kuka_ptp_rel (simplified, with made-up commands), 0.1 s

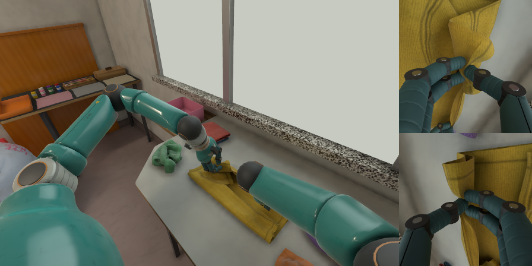R joints 144 59 -110 111 -114 60 93, 622 -102 53, 59 1 -81, -81 1 -58, 0, tips 0 -5 142, 12 6 144, -12 6 145. L joints 135 65 -91 114 -102 74 100, 575 111 79, 44 0 -90, 85 31 42, 0, tips 0 6 143, 12 -7 145, -12 -7 145. Torso joints 274. Base. Camera 201 -296 598, 50 66 -56, 77 -64 -8

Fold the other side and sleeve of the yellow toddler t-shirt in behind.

L: PTP_REL {A1 0.03, A2 0.07, A3 0.03, A4 0.06, A5 0.01, A6 0.03, A7 -0.01}
SET_base({forward -0.5, left 0.0, turn_left 0.00})
